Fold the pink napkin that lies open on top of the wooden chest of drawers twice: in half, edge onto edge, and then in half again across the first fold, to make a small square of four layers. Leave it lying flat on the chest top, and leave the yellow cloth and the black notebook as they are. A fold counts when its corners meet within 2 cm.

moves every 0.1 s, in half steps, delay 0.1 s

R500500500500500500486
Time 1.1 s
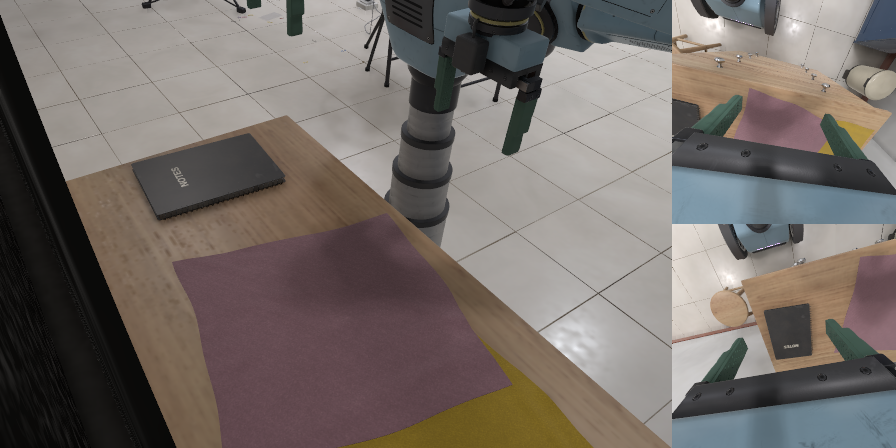C541 R482578452500600499555499417110e469537525 L548591402500600500555500417110e620558398

R496514502499512494500 L485508497500510500500
R489538505498528489472 L462520491500526500500e470488491
R483552503498540482500 L439530487500542500500
R483554500496548478479 L424536484500552500500
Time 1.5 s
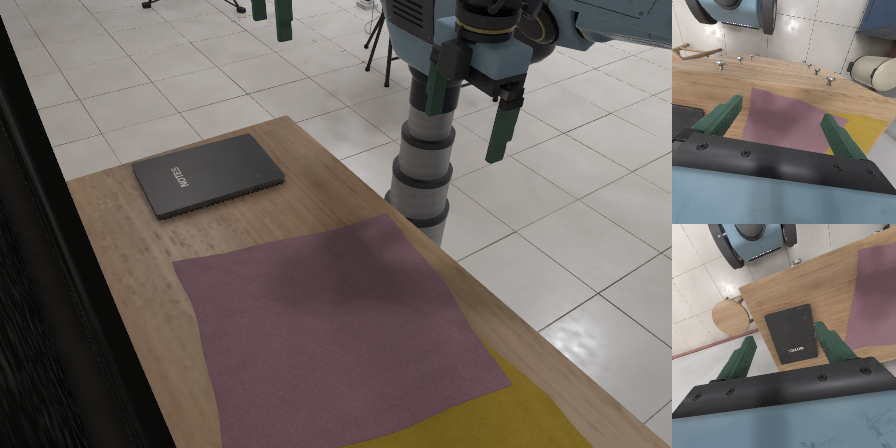C541 R481583453505600498543496410078e466539526 L543594401500600500544500410110e617556398

R486552495496550478500 L422538483500558500500
R487548491496552478483 L426538483500562500500
R487542486496552478500 L433536485499564502500
R490536483496550478494 L437532486499564502500
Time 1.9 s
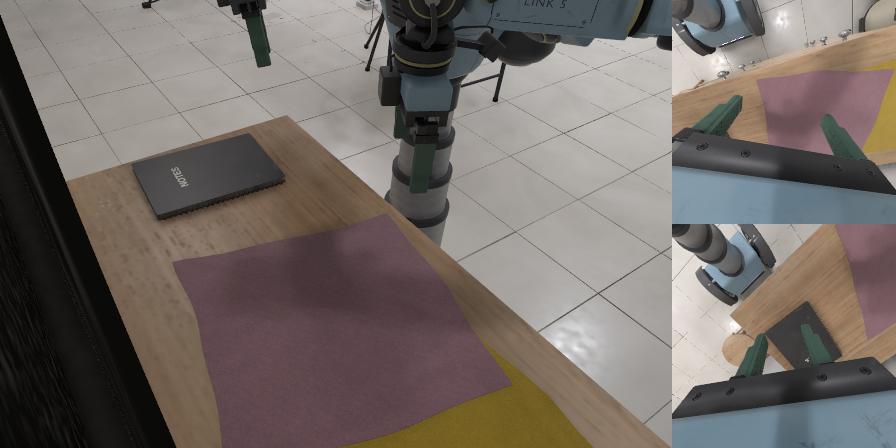C541 R477594451520597490505488401047e459547530 L526602397501600500501500400110e603551395

R492530480496550478500 L445528489499562502500
R490524476496552478500e486518513 L451526490499562502500
R489520473496552478500e488514514 L458524490500562500500
R492514470495552479500 L465520491500562500500
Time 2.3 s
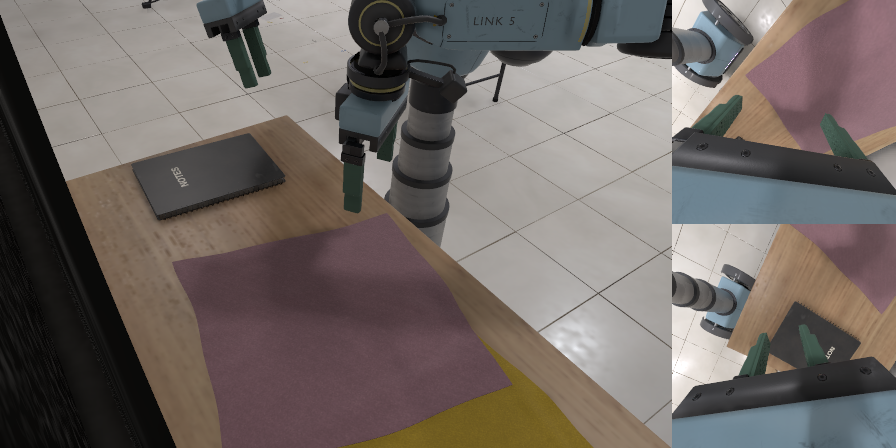C541 R475600447530593477465488407042e455553533 L515609395500600500456500410110e591551394

R491510467495552479500 L471518492500562500500
R491504467494552477500 L477516494500562500500
R491500464494552477500 L483512496501564503500e486506500
R489496463496550478500 L489510498501564503500e493504500
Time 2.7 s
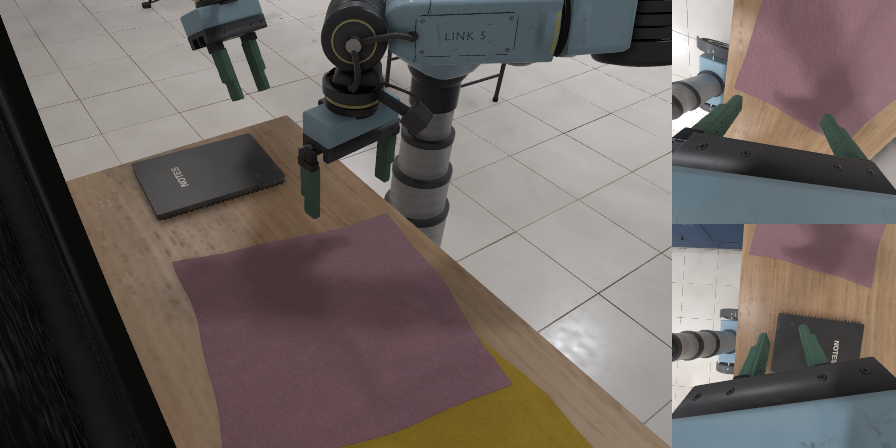C541 R473602440533586461431494428042e453555535 L509612394501600500420500440110e584553394

R493494471497538483500 L496506499500546500500
L498504499500520500500
L500502500
R499500502
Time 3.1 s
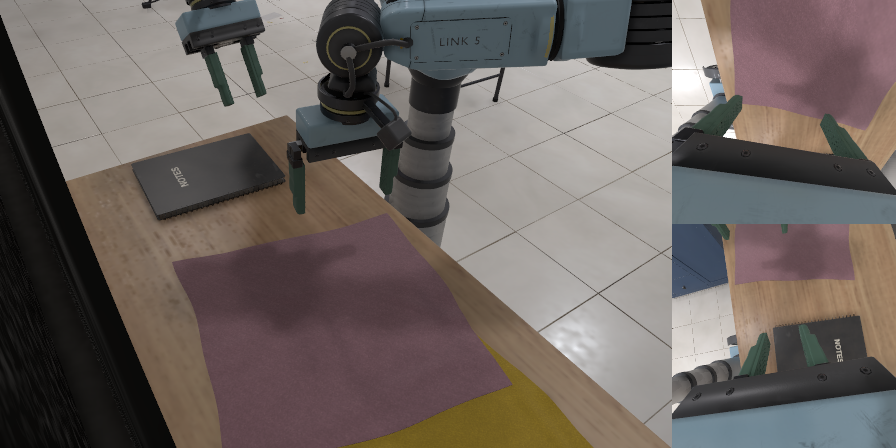C541 R472601435532582452417500445042e453556535 L507614394500600500407500464110e583553394

R500500500500500500500
R500506500 L500504500
R500518500e502514501 L500518500e500518500
R500536500e502532501 L500536500e500536500
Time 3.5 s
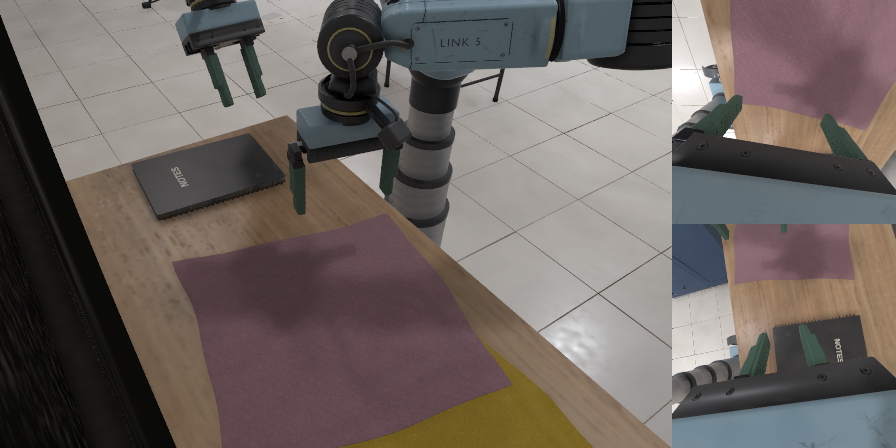C541 R472602435532582452417500445042e453556536 L507614394499600500407500464110e583554393

R500548500e500544500 L501548498e500546500
R500552500e498546499 L500552500e498546499
R500546500e500542500 L500546500e498542499
R500542500e500542500 L500540500e500540500
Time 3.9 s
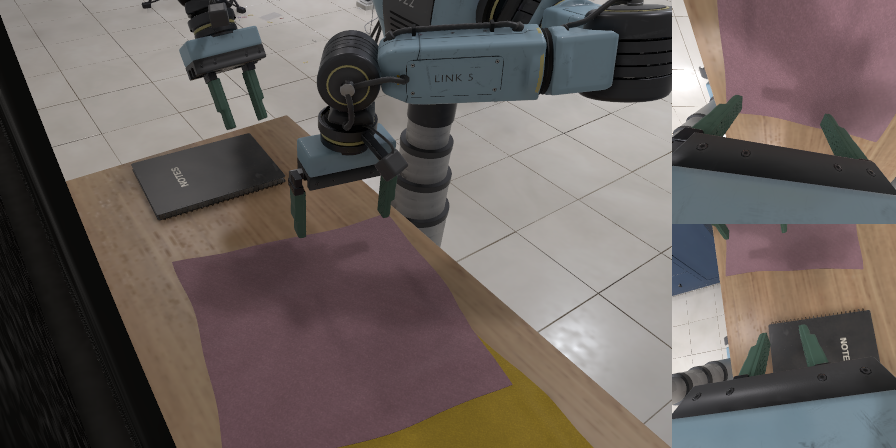C541 R472613435532582452417500445042e453564536 L508625394500600500407500464110e583562393

R500532500e500538500 L500532500e499538502
R500520500e502526501 L500520500e499528502
Re502510501
hold
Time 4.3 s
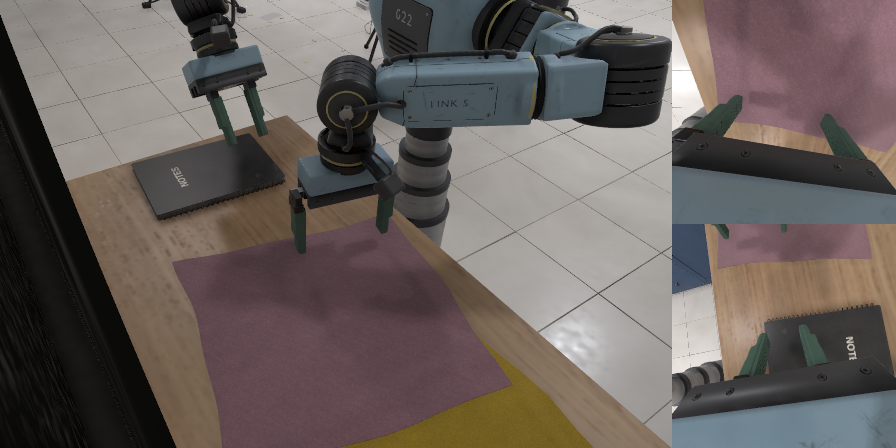C541 R472618435532582452417500445042e453572536 L507631393500600500407500464110e583570393

hold
hold
hold
L500508500
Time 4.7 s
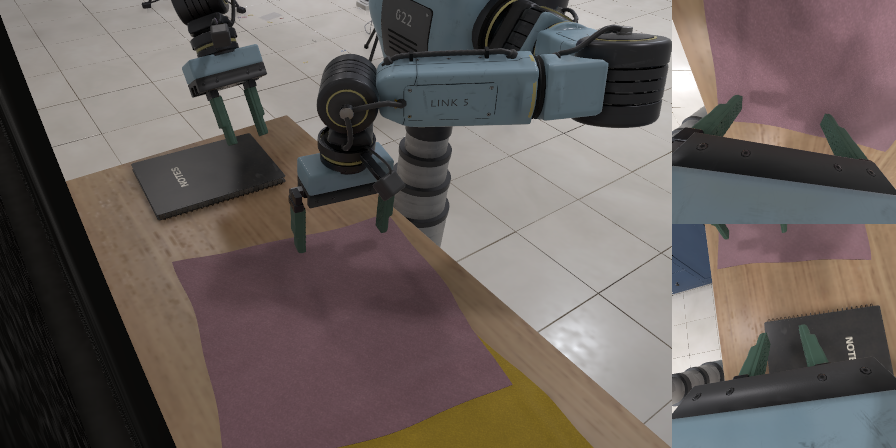C541 R472618435532582452417500445042e453572536 L507630393500600500407500464110e583570394

L499518497498500499500
R500500500 L499526494
L498528496
L500522500
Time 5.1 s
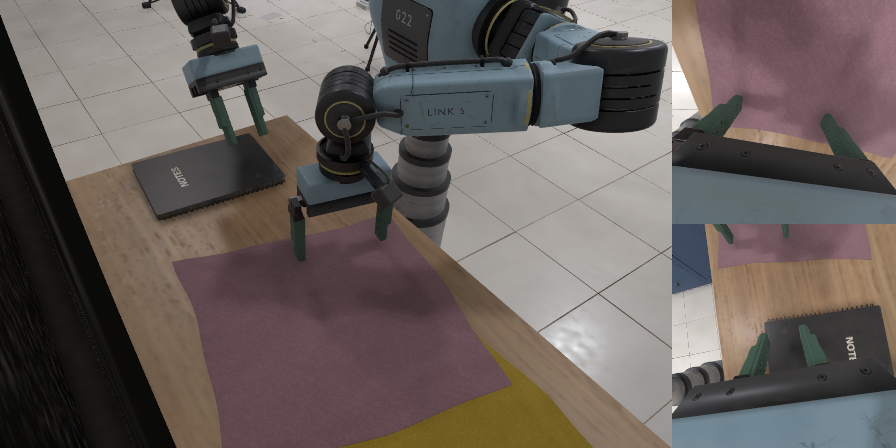C541 R472618435532582452417500444042e453572536 L507635393500600499407500464110e582572393

L502514501
L500508500
hold
hold
hold
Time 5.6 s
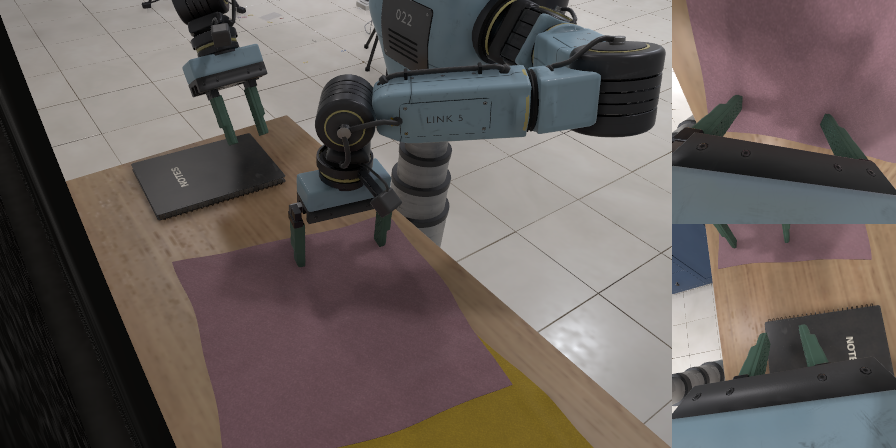C541 R472618435532582452417500444042e453572536 L507637393500600499407500464110e582573393

hold
L498508503501500498500
L493506517501496498500
L486506534501492498500
L483506546501490498500
L479506551501488498500
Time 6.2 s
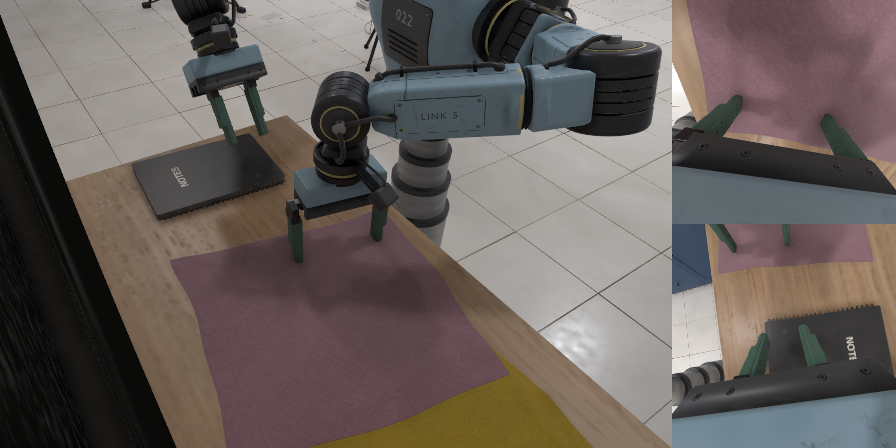C541 R472618435532582452417500445042e453572536 L506637396500600500408500461110e581572393

L478506553503488499500
L478506553503488499500
L481506552501488498500
L481506552501488498500
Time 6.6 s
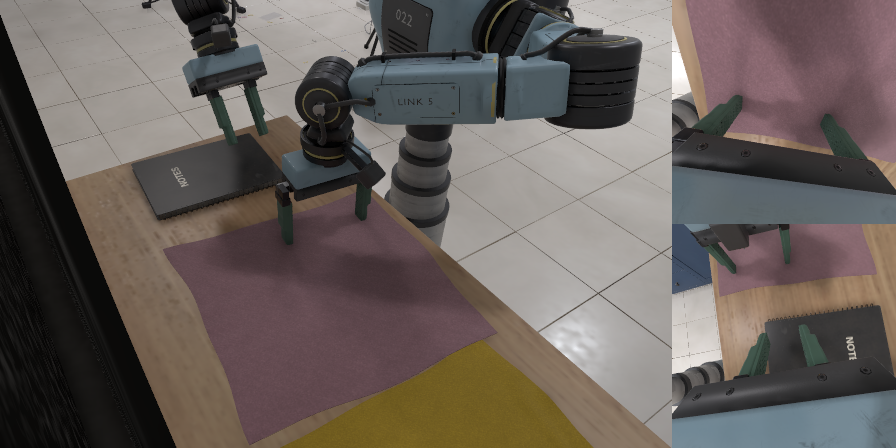C541 R472618435532582452417500444042e453572536 L501637407500600500412500452110e575571394

L481506548501488498500
L484506537501492498500
L491506523
hold
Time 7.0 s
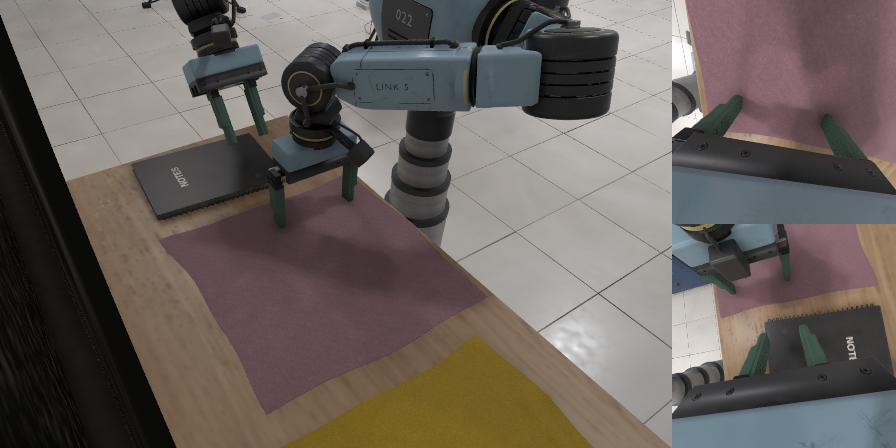C541 R472618435532582452417500444042e453572536 L498637416500600500416500445110e569570396

hold
R501500498 L501504498
R505500489502500501500 L506488487
R509500480 L512470472501500498490
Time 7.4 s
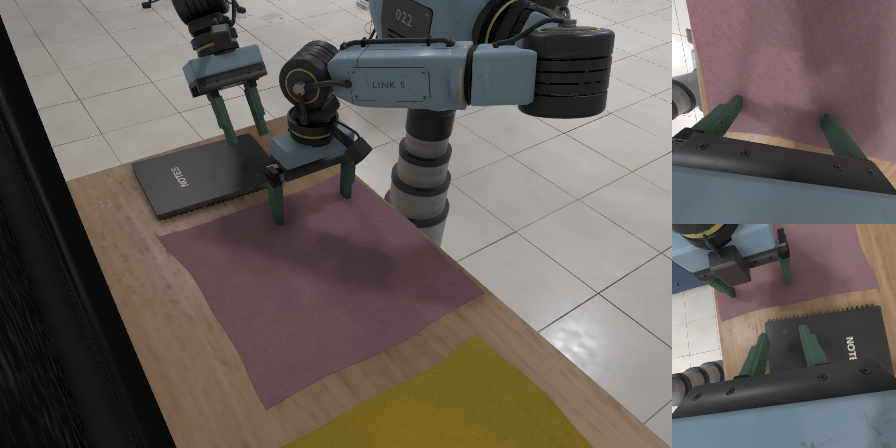C541 R472618435532582452417500445042e453572536 L497637417500600500416500445110e569570396

R514500473503500502500 L520460446502498501460e535488495
R517500473 L529462426500500500460
R517500468503502502500 L535470410500500500460
R518502464503502502500 L537476401500500500460
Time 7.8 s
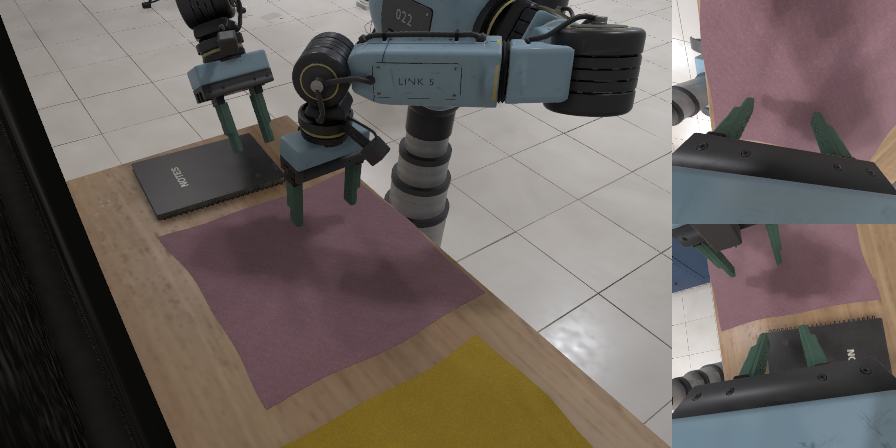C541 R475618429531583454417500445042e456572530 L502629404500600501417500445073e576568395

R519504462504500505500 L540482396500500500474
R519506465507500505500 L540486396e532506496
R518508464507500505500 L540490396e521502498
R517510465507500505500 L539492398498502499500
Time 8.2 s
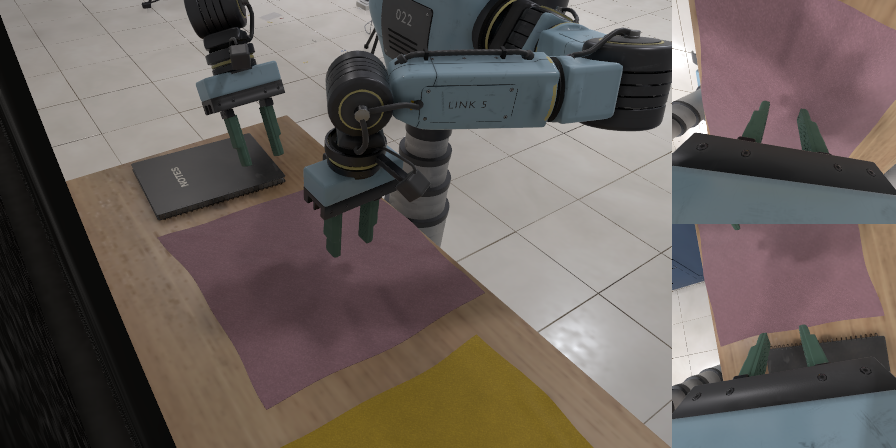C541 R479619421528586458416500445042e463572520 L510625382500600501417500445040e585571393

R514514473507502505500 L538498402
R508516481507502505500 L534502412
R504520488507502507500 L528508427
R500522493507500507500 L520516446
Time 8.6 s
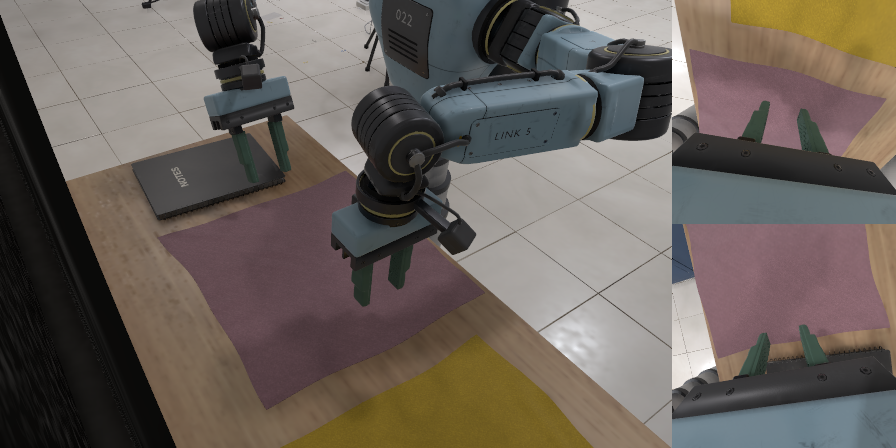C541 R482622416525589462416500446042e470574512 L518624361500600501416500446040e587573392

R501524496505500503500 L510522471
R500526500 L502524489
R499520502 L500518500
R500512500 L499512502
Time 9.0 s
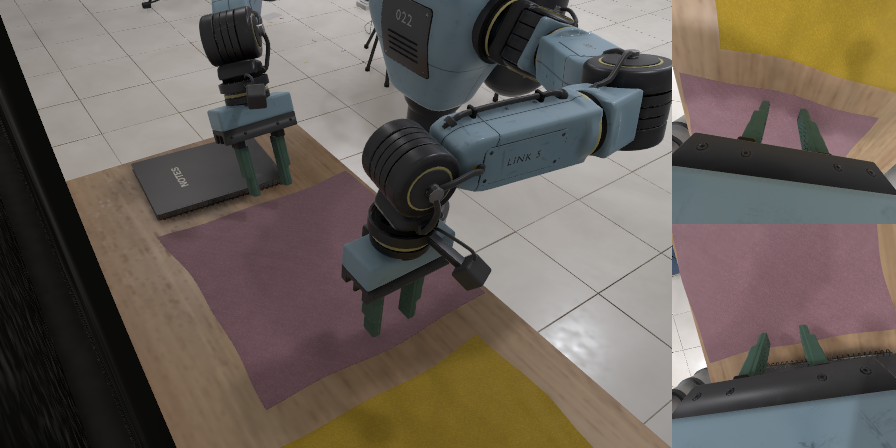C541 R482627415523591465416500446042e473576509 L520629356500600501416500446040e586576392

hold
L500502500
hold
L500500500
R498502499 L498502499
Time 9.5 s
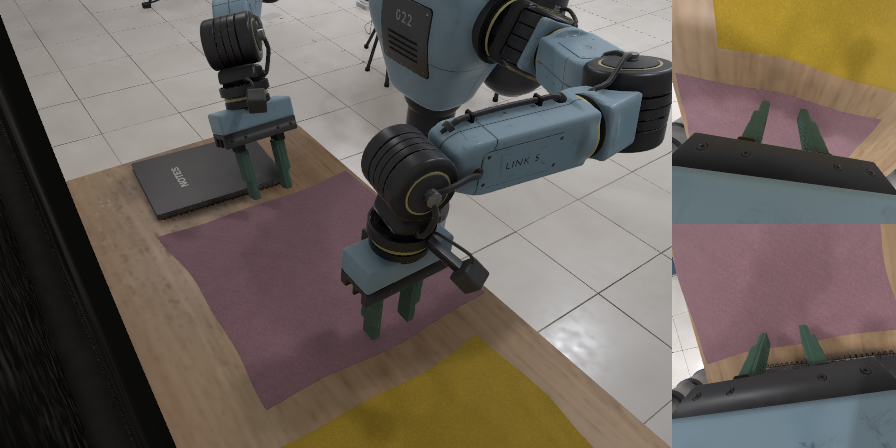C541 R482628415523591465416500446042e473577509 L520630356500600500416500446040e586577392

R490512493 L491512499
R486522488500502500500 L484522499500502500500
R490528490 L489530498
R498528496 L496530499
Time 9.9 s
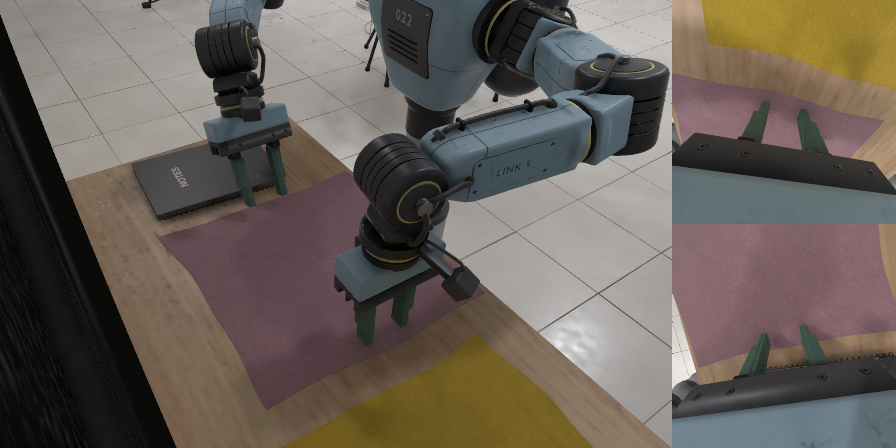C541 R480632413523591464415500447042e474580507 L518633355500600500416500446040e584577392

R500522500 L500520500
R500514500 L500512500
R500508500 L500510500
R500510500
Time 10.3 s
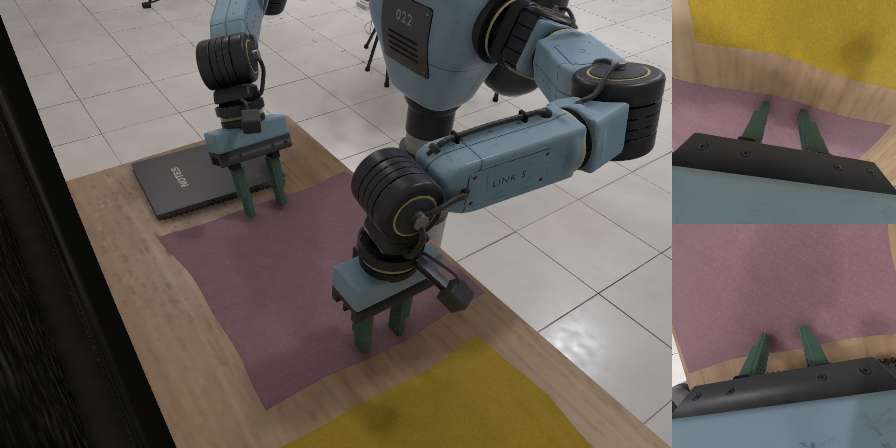C541 R480635413522591464415500447042e474582507 L518636355499600500416500446040e584579391

hold
hold
hold
R500508500503500499492 L500510500501500498492
hold
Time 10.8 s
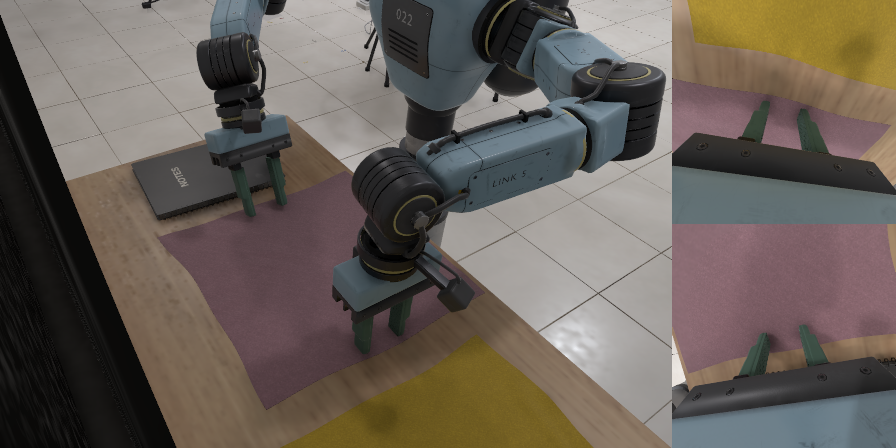C541 R480635413522590464415499447042e474582507 L518636355499600500416499446040e584579391

R500508500500500500492
R500508500500500500492 L502508501501500498492
hold
R500508500503500499492 L503510499501500498492
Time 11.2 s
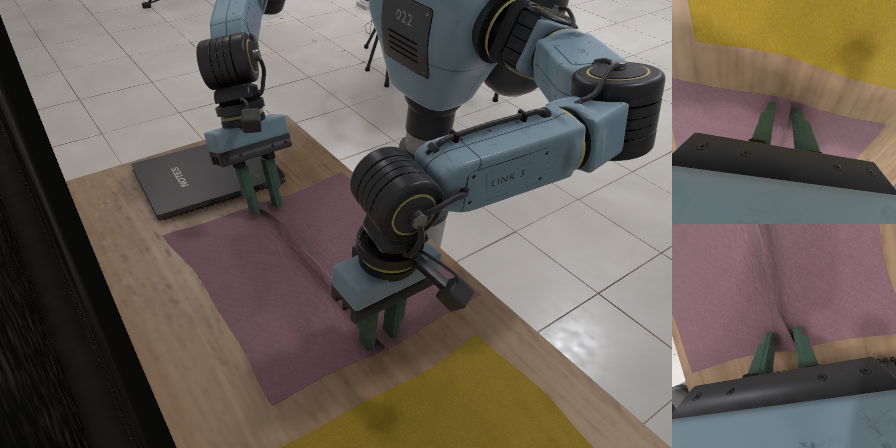C541 R480635413522590463415499447026e473582507 L518636356500600500416500446024e584579391

hold
R501508498503500499492 L501508498501500498493
hold
R503508499500500500496 L503510499501500498496
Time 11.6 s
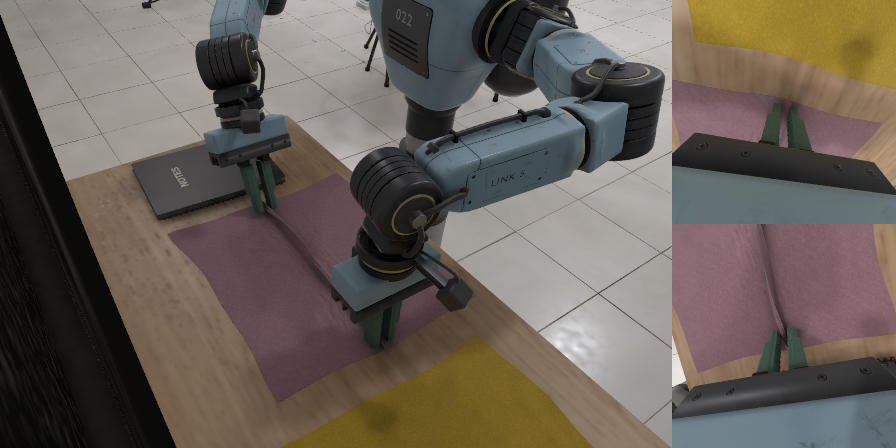C541 R479635413522591464415500447011e474582507 L518636355500600500416500446011e584579391

hold
R500508500502500501497 L503510499501500498497
hold
hold
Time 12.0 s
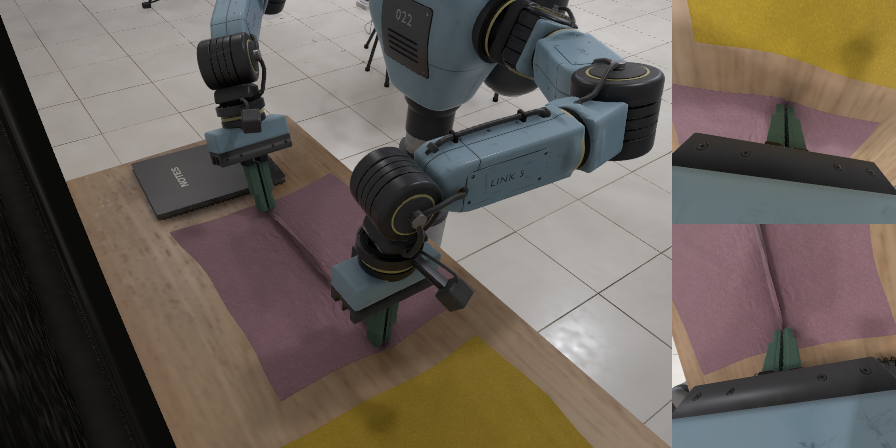C541 R480635413522591464415499447002e474582507 L518636355500600500416500447002e584579391

R500508500501500498500
L503508499501500498497
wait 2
L501500498
L503498499501500498517
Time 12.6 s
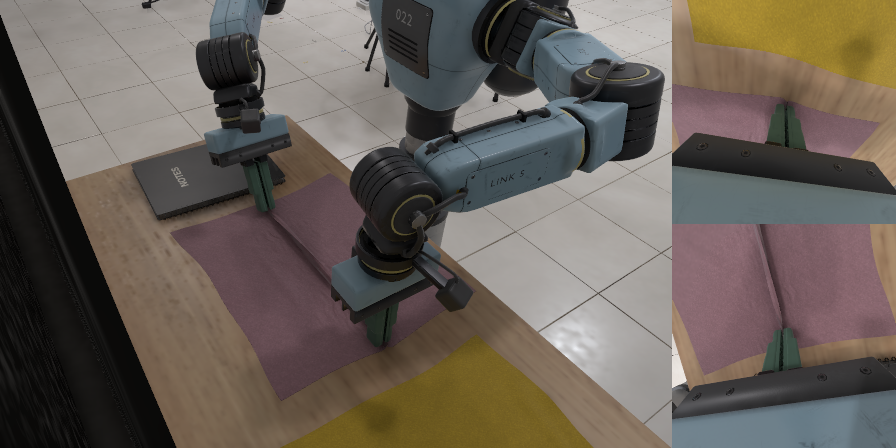C541 R480635413523590463415500447002e473582507 L518636355500600500415500447002e584579391

L505496503
L510496507
hold
hold
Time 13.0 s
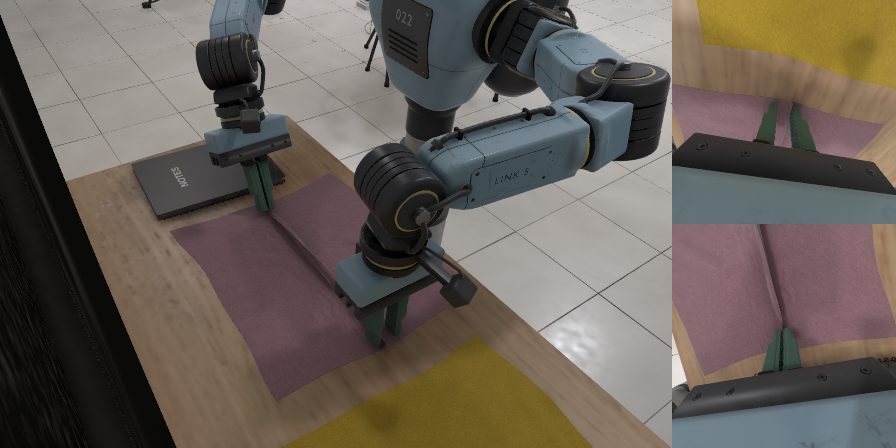C541 R480635413523590464415500447002e473582507 L519636356501600500415500447019e585579391

hold
L500502500
L498504499
L498508499499500502500
L497508501
